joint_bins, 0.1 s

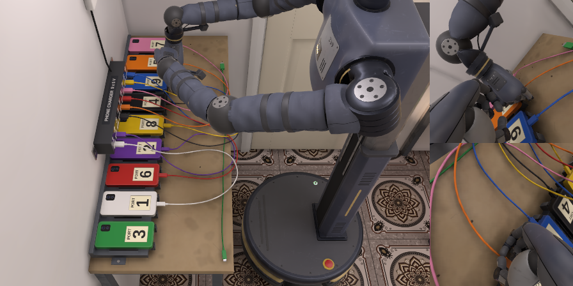R joints 31 37 -29 75 50 -83 -83, 538 -369 24, 13 -50 -86, -1 86 -50, 0, tips 18 40 106, 19 54 107, 7 43 67, -10 42 60, -22 40 54. L joints 68 -10 -98 47 114 -23 -66, 560 -254 109, 27 -29 -92, 7 96 -28, 1, tips 17 -35 107, 18 -59 108, 6 -44 74, -10 -40 66, -21 -39 60. Torso joints 820. Base. Camera 399 789 1144, 0 -58 -82, -100 0 0

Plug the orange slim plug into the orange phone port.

128 128 128 128 128 128 128 9 128 127 127 128 128 128 128 128 128 128 128 128 128 128 128 129 121 133 118 117 113 144 2 128 128 128 128 128 128 128 128 128 128 128 128 128 128 128 129 128 128 128
